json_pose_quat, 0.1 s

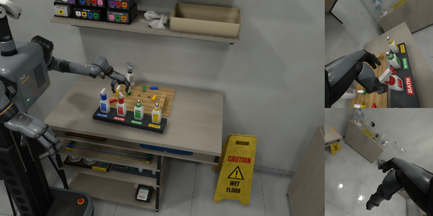R 390 -409 1390, 0 0 -100, 100 0 0, 96, tips 17 -13 122, 29 106 123, 6 107 125, -18 107 121. L 397 423 1060, 0 1 -100, -92 -40 0, 62, tips 17 -7 123, 27 -86 125, 6 -86 124, -13 -40 66. Base. Camera 859 -987 2051, -11 79 -61, 99 16 4
{"right": {"position": [0.390, -0.409, 1.390], "rotation": [0.000, -0.707, -0.707, 0.000], "gripper": 0.096, "thumb": [0.017, -0.013, 0.122], "index": [0.029, 0.106, 0.123], "middle": [0.006, 0.107, 0.125], "ring": [-0.018, 0.107, 0.121]}, "left": {"position": [0.397, 0.423, 1.060], "rotation": [0.003, -0.835, 0.550, 0.001], "gripper": 0.062, "thumb": [0.017, -0.007, 0.123], "index": [0.027, -0.086, 0.125], "middle": [0.006, -0.086, 0.124], "ring": [-0.013, -0.040, 0.066]}, "base": [0.000, 0.000, 0.000]}

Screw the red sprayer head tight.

{"right": {"position": [0.391, -0.409, 1.390]}, "left": {"position": [0.397, 0.422, 1.057], "rotation": [0.003, -0.859, 0.513, 0.001], "gripper": 0.052, "thumb": [0.017, -0.013, 0.123], "index": [0.027, -0.082, 0.125], "middle": [0.006, -0.081, 0.124]}}
